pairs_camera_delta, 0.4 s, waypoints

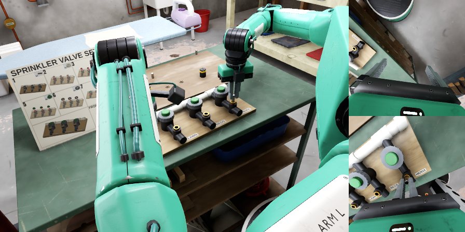R 218 -78 953, 8 79 61, 98 -17 9, 11. L -71 71 559, 9 79 60, -37 59 -72, 110. Base. Camera 629, -8 -79 -61

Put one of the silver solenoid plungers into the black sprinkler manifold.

R: position x=+1 y=+7 z=+6 rotation rx=+0.0 ry=+0.0 rz=+0.1 grip=-4 | L: position x=+0 y=+0 z=+0 rotation rx=+0.0 ry=+0.0 rz=+0.0
